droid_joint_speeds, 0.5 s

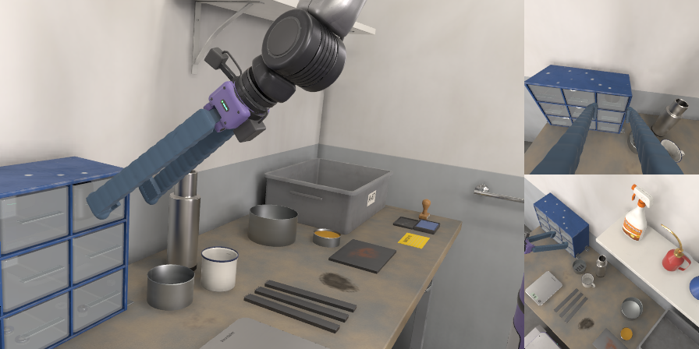R joints -34 26 129 56 -32 152, 770 289 273, 76 0 -65, 0 -100 1, 93. Torso joints 299. Camera 175 883 513, 47 -85 -22, -86 -50 8

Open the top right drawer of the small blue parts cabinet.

[0.06, 0.11, -0.11, -0.09, 0.01, 0.04, 0.51, 0.000]
